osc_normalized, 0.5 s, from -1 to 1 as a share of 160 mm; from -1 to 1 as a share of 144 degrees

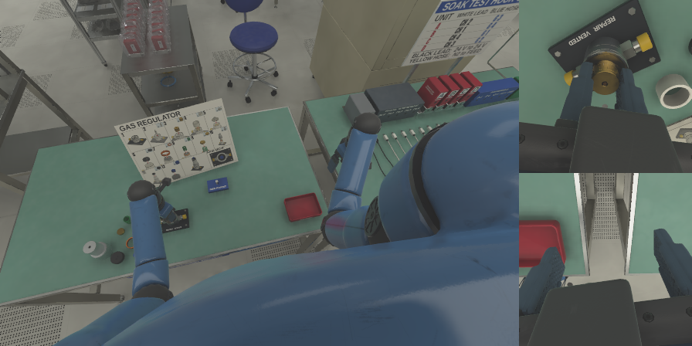R 385 -496 177, 0 0 -100, 0 -100 0, 94. L 488 194 71, 0 0 -100, 76 65 0, 27. Base. Camera 91 -25 916, 45 -19 -87, -39 -92 0

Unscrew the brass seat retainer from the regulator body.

[0.000, 0.000, 0.000, 0.000, 0.000, 0.000, -1.00, 0.000, 0.000, 0.000, 0.000, 0.000, 0.212, 1.00, 0.000, 0.000, 0.000]
